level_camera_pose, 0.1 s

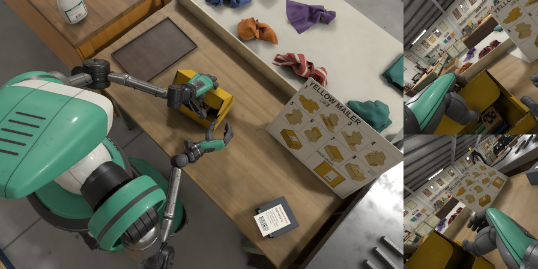R 132 1047 418, 30 19 94, 95 0 -30, 30, tips 15 24 124, 21 69 125, 4 69 125, -12 70 122, -27 72 109. L 77 1028 537, 19 96 18, -67 26 -69, 53, tips 15 -15 124, 21 -84 126, 4 -82 125, -12 -79 122, -27 -81 109. Base. Camera 1183, 5 94 34, 100 -5 0
R533762355530519594595500470030t500500500i500500500m500500500r500500500l500500500 L519757384519596518433526431053t500500500i500500500m500500500r500500500l500500500 B500500500

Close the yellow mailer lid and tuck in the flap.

R540761344534526591594493467030t500499500m500499500 L517761382526592528438539432038t500495500i500505500m500501500r500501500l500499500
